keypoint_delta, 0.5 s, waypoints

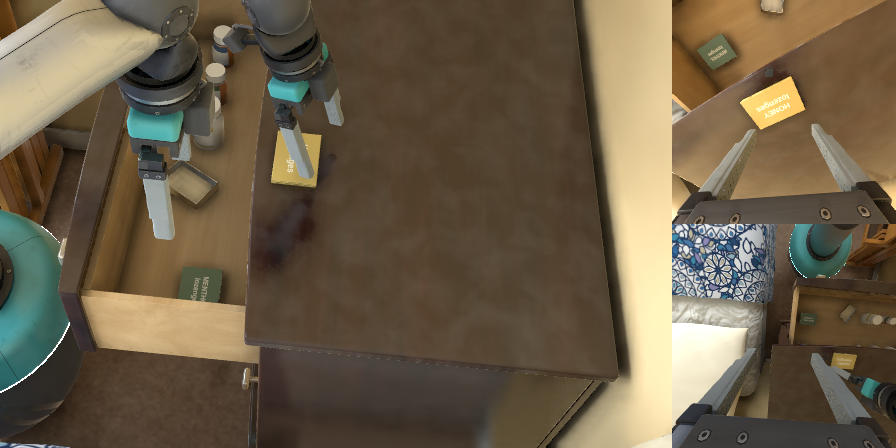R -96 662 473, 0 100 0, 7 0 100, 80. L 54 853 691, 27 96 -4, 41 -7 91, 80. Camera 1112, 7 83 55, 100 -9 0

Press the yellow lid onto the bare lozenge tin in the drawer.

R500500500 L504491494506504475417511554
